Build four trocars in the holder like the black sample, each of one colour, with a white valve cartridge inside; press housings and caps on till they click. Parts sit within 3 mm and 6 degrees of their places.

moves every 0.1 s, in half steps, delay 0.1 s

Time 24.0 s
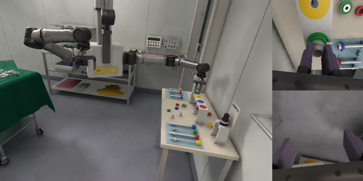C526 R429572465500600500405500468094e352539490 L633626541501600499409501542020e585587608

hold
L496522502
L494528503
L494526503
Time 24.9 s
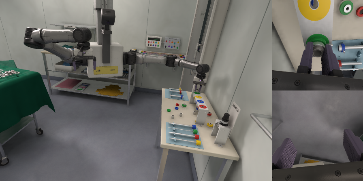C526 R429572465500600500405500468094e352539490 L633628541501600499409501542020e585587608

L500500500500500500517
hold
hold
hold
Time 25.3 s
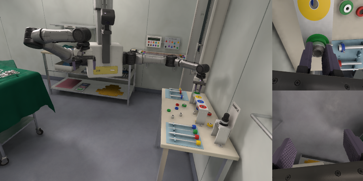C526 R429572465500600500405500468094e352539490 L633628541501600499409501542026e585587608

hold
hold
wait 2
L500478500
L496456498500500500512
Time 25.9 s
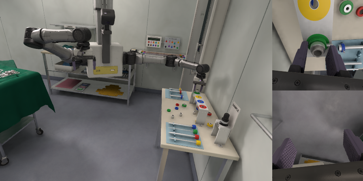C526 R429572465500600500405500468094e352539490 L633628541501600499409501542037e585587608

L474452497500496500500
L445468495500490502500
L417498494500486502500
L403528489500484502500
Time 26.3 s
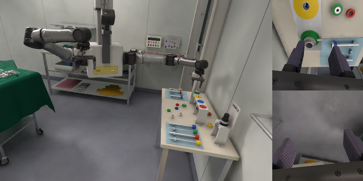C526 R429572465500600500405500468094e352539490 L626620540501600499407501537049e585586610

L410558485502482502500
L430578479502480502500
Re502500500 L461592476500480502500e501510490
L489598475498482502500e502512480
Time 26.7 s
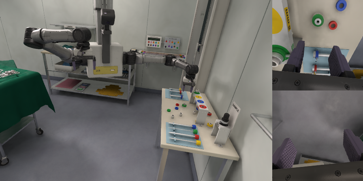C526 R429572465500600500405500468094e352539490 L609632536501600500403500525049e585588615

L506590481500486500500
L507578489500492500500
L503556494
L502540498
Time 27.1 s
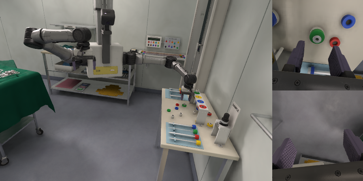C526 R429572465500600500405500468094e352539491 L609650533500600500401500517049e585591610

L502520500
hold
L500500500
hold
L500502500
L500514500
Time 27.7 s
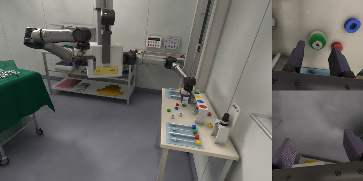C526 R429572465500600500405500468094e352539491 L610653533500600500401500517049e585592610

L500528500
L500540500
L500542498
L500536498
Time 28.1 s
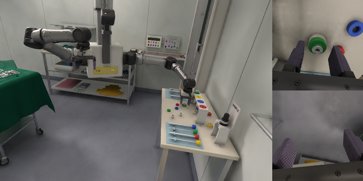C526 R429572465500600500405500468094e352539491 L610658533500600500401500517049e585593609

L500526500
L500514500
hold
L500500500
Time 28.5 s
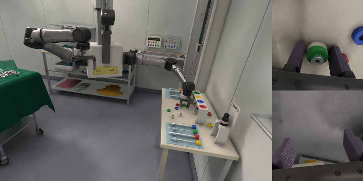C526 R429572465500600500405500468094e352539491 L610664533500600500401500517049e585595607

hold
L500500500500500500460
L500500500500500500460
L500500500500500500460
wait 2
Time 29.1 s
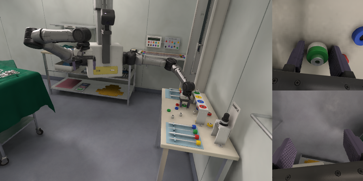C526 R429572465500600500405500468094e352539491 L610664533500600500401500517048e585595607

L500500500500500500460
L500500500500500500463
hold
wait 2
L500478500
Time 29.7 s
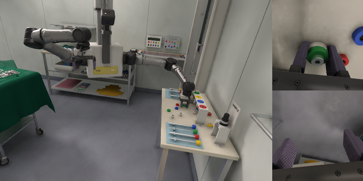C526 R429572465500600500405500468094e352539491 L610664533500600500401500517036e585595607

L500454500
L498426502
L497410506
L493400511
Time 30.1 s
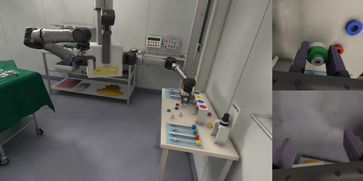C526 R429572465500600500405500468094e352539491 L609653533500600500401500517036e585593609

L489394513
L491392515
L502394516
L528406517
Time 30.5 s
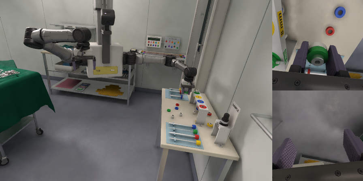C526 R429572465500600500405500468094e352539491 L608632536500600500401500517036e585588614

L556422519e501482492
Re498496500 L580452516e502484480
L592480513
L585500510
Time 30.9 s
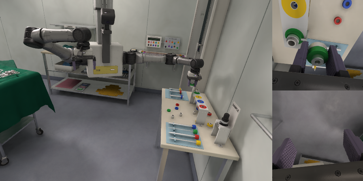C526 R429572465500600500405500468094e352538490 L620618540499600500401500517036e585585613

L569506507
L545516504
L522524502
L506520501
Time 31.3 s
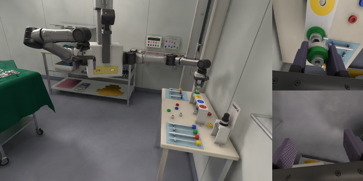C526 R429572465500600500405500468094e352539491 L632619541500600500401500517036e585585607

hold
hold
hold
L500510500492500503500
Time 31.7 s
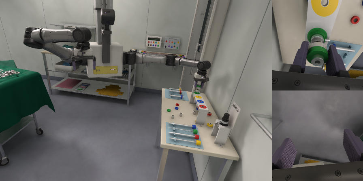C526 R429572465500600500405500468094e352539491 L633621541500600500401500517036e585586607

L500520502486500503500
L500526504484500502500
L500522504488500501500
L500518500
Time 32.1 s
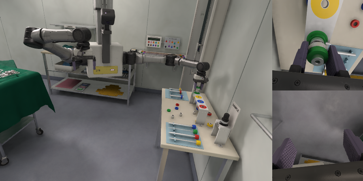C526 R429572466500600500405500468094e352539490 L633625542499600491401500517036e585586610

L502512498
L500508496502500500500
L500504496504500500500
L500502498508500499500
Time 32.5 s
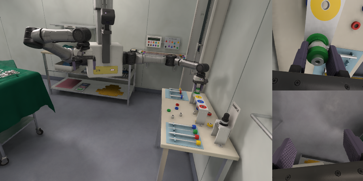C526 R429572465500600500405500468094e352539490 L633627541498600490401500517036e585587611

L500502500512500497500
L500502500512500497500
L500504500510500499500
L500506500506500499500
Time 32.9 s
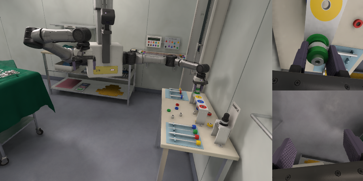C526 R429572465500600500405500468094e352539491 L633628541500600497401500517036e585587609

L500506500
L500504500
L500502500
hold
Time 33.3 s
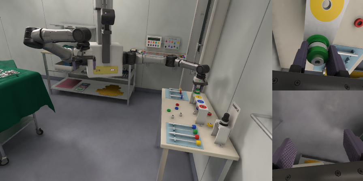C526 R429572465500600500405500468094e352539491 L633629541500600500401500517036e585587607

hold
L498510500
L494520503
L494528505
L492536505
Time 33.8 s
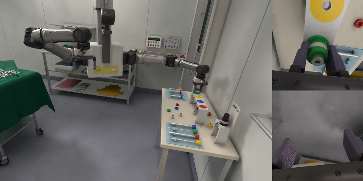C526 R429572465500600500405500468094e352538491 L633630541500600499401500517036e585588608

L490536505
hold
hold
hold
L494516503
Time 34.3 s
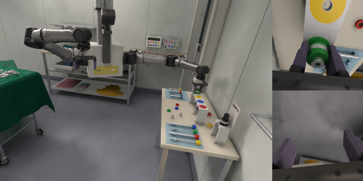C526 R429572465500600500405500468094e352539490 L633631541500600499401500517036e585588609

L496508500
L498504500500500500500
L500500500500500500518
hold
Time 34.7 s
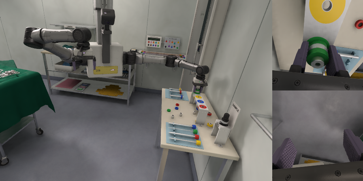C526 R429572465500600500405500468094e352539491 L633631541500600499401500517036e585588608

hold
hold
hold
hold
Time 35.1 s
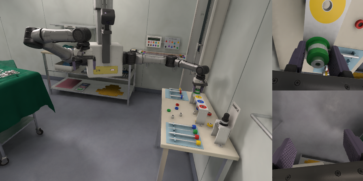C526 R429572465500600500405500468094e352539491 L633631541500600499401500517050e585588608

hold
hold
L496478496500500500509
L489456493502504500500
L468438481506512499500
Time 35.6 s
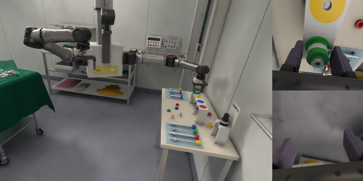C526 R429572465500600500405500468094e352539491 L632630541500600499401500517054e585588608

L449432471512518497500
Re500500502 L432428460514522495500e499478472
L427432457516526494500
L434444458518530494500
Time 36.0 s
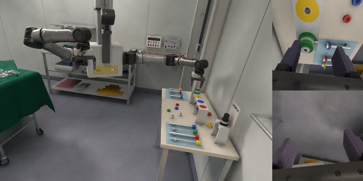C526 R429572465500600500405500468094e352539491 L623616535503600505404501528063e585585605

L444460459519532492500
L458480462519532490500
L471498467519532488500
L483514472519532488500
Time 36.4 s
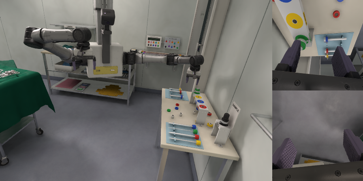C526 R429572465500600500405500468094e352539491 L611607527511598517412502548063e585582596

L491526473519532488500
L495532474517530486500
L497534474517532484500
L497532474515532485500
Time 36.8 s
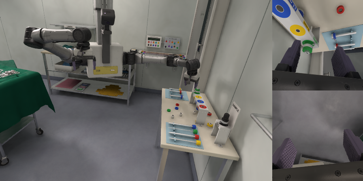C526 R429572465500600500405500468094e352539491 L609611521524594525426501567063e584583589

L497532472515532485500
L497532472512532483500
L497534472512532481500e496504482
L497532472510532481500e497504486
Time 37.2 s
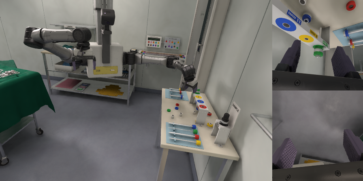C526 R429572465500600500405500468094e352539491 L608618516541587527443501582063e583584584

L497530470510532479500e496506482
L497532470508532479500e497508486
L497530472508532479500
L497530470506532479500
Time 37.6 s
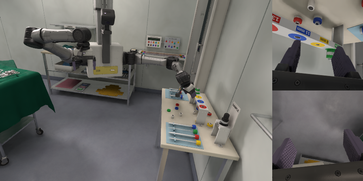C526 R429572465500600500405500468094e352538491 L608625510559578522463502593063e583585581

L497532470506532477500
L497532468504530478500
L497530468502530478500
L495530468502532478500
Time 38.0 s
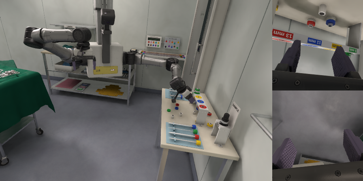C526 R429572465500600500405500468094e352538491 L607630504572568512483501598063e582588579

L497532470502532478500
L499538468500530478500
L505544469500528480500
L518552478501520486500
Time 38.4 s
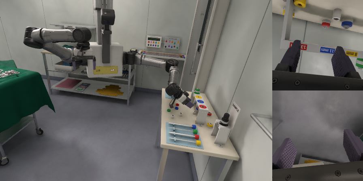C526 R429572465500600500405500468094e352538491 L607638497584554493508501600063e581591578

L529556487
L527548493
L520534496
L510518497
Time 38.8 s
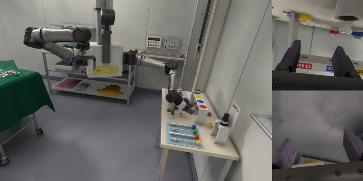C526 R429572465500600500405500468094e352538491 L611649494586549486516500599063e580596575

hold
hold
hold
L516510498
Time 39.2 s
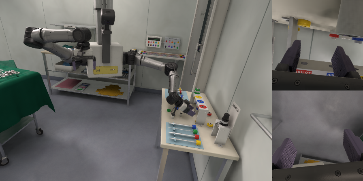C526 R429572465500600500405500468094e352538491 L613651493586549486516500599063e580597575

L534522497
L548526493
L549522491e494506484
L547514491e495502486
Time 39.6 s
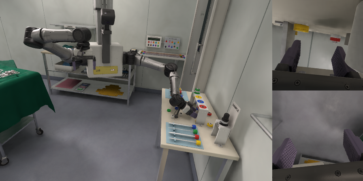C526 R429572465500600500405500468094e352538491 L620655492586549486516500599063e579599574

L545506492
L540502494
L532502495
L518500496
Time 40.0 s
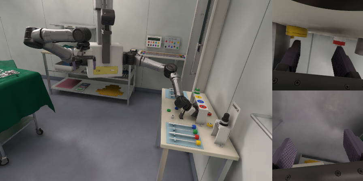C526 R429572465500600500405500468094e352539491 L629656491586549486516500599063e578600571

hold
L500500500
hold
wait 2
L500510500
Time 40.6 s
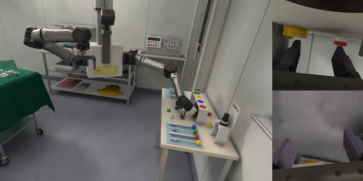C526 R429572465500600500405500468094e352539491 L630656490586549486516500599063e578600570

L500518500
L494516501
L488508501
L484504504500502502500
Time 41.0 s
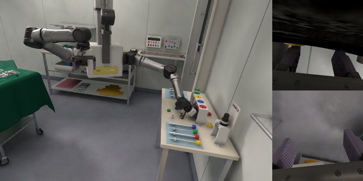C526 R429572465500600500405500468094e352539491 L630659490586549486516500599063e577601570

L482502504500502504500
L482504504501500508500
L482504504503500512500
L484504502503500514500
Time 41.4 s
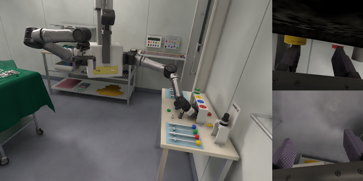C526 R429572465500600500405500468094e352539491 L627659491585551485517501599063e578601571

L486504503503500514500
L486504503503500512500
L486504503503500512500
L484504502503500512500
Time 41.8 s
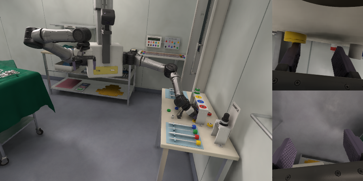C526 R429572465500600500405500468094e352539491 L624659492579559487516500599063e579600572

L484504504503500514500
L486504503503500514500
L486502503501500512500
L480502504501502510500
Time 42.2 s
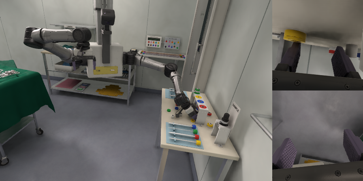C526 R429572465500600500405500468094e352539491 L621660492574567488516500599063e579599573

L472502505
L468502505502500504500
L468502505
L472498505
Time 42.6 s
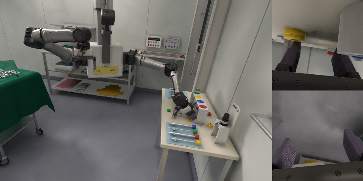C526 R429572465500600500405500468094e352539491 L616660493571570488517500599063e580598575

L477492506
L486482503
L496474500e503484506
L502480498e502484500
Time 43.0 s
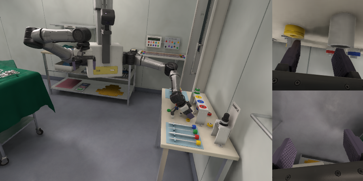C526 R429572466500600500405500468094e352539491 L611658494571570488517500599063e580597576

hold
hold
hold
L508492521500500496471
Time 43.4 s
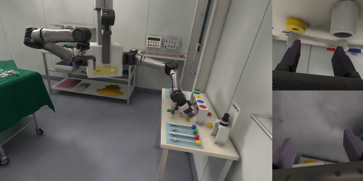C526 R429572465500600500405500468094e352539491 L612656494571570488517500599063e581595576

L516484543497500490500
L522480562497500488500
L521480566499500488500
L517482555499500490500
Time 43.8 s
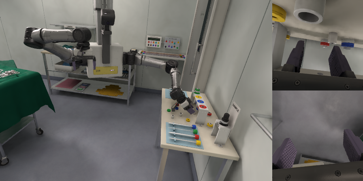C526 R429572465500600500405500468094e352539491 L614653501574566487517501599050e583594583

L512488537499500492500
L508494517
L503498506
hold
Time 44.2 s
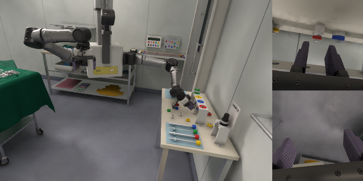C526 R429572465500600500405500468094e352539491 L617650509578561487517500599034e584593592

hold
L512514499
L526526495
L534536495
L534534495
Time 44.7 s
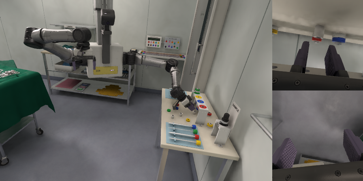C526 R429572465500600500405500468094e352539491 L619653509578562487517500599034e584594591

L528532495
L522524496
L512512499
hold
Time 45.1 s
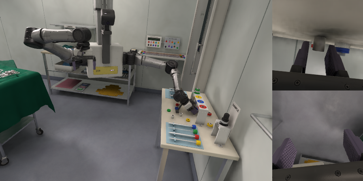C526 R429572465500600500405500468094e352539491 L625659508578562487517500599034e583597588

hold
hold
L500500500500500500466
hold
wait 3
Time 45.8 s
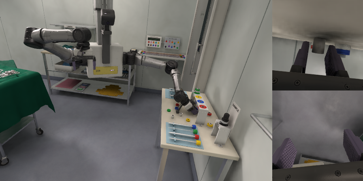C526 R429572465500600500405500468094e352539491 L626660508578561487517500599034e583597588

hold
hold
hold
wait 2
L486486501
